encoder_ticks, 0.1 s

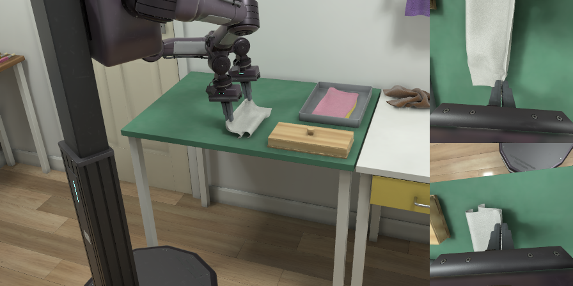R joints 70 -5 -116 64 -65 -14 130, 432 32 56, 7 -10 -99, -52 84 -12, 2. L joints 27 -5 -2 54 -13 -77 49, 592 128 56, 6 -11 -99, -53 84 -13, 2. Torso joints 851. Base. Camera -484 -1303 862, 47 74 -49, 82 -57 -7
2844,1989,733,2774,1311,1891,3533,2,2359,1991,2023,2665,1902,1171,2606,2,851,0,0,2048

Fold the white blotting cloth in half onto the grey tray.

2825,1967,728,2746,1319,1887,3530,0,2347,1999,2030,2665,1898,1184,2599,0,851,0,0,2048
